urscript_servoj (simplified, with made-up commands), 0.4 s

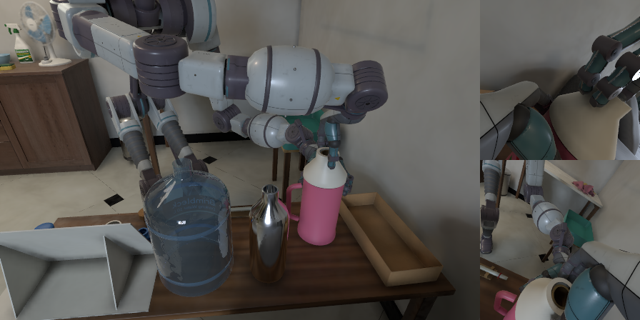R joints 113 -4 -88 48 116 -86 -91, 755 233 303, 1 -3 -100, -77 63 -3, 78, tips 22 9 153, 30 107 154, 6 107 154. L joints 30 14 6 104 52 -33 39, 748 248 188, 53 -78 -34, -83 -56 -1, 112, tips 21 11 152, 30 -122 156, 6 -120 156. Torso joints 334. Camera 1177 -389 696, -70 51 -50, 60 80 -2
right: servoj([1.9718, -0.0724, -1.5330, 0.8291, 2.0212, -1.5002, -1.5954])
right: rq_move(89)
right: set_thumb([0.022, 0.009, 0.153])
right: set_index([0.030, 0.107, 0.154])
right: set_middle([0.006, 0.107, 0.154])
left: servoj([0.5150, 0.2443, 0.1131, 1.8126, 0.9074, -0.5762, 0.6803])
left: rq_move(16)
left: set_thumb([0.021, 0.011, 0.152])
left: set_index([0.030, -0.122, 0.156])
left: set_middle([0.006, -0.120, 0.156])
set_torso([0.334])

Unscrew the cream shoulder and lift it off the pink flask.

right: servoj([2.0128, 0.1609, -1.6371, 1.2560, 1.8977, -0.9334, -0.7678])
right: rq_move(96)
right: set_thumb([0.022, 0.010, 0.153])
right: set_index([0.030, 0.105, 0.155])
right: set_middle([0.006, 0.105, 0.154])
left: servoj([0.5148, 0.2448, 0.1118, 1.8102, 0.9137, -0.5722, 0.6774])
left: rq_move(47)
left: set_thumb([0.021, -0.021, 0.156])
left: set_index([0.029, -0.104, 0.159])
left: set_middle([0.006, -0.105, 0.156])
